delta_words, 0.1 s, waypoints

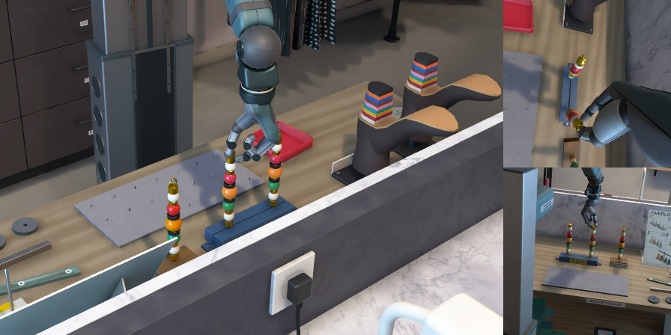R 4 850 1367, -60 80 -1, 80 60 2, 2, tips 11 33 123, 16 56 124, 7 44 67. Base. Camera 1048, 2 54 84, 100 -4 0

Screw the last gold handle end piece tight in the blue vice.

R left 4 near 4 cw 52 close 2t504504500i500498499m500500500 B500500500
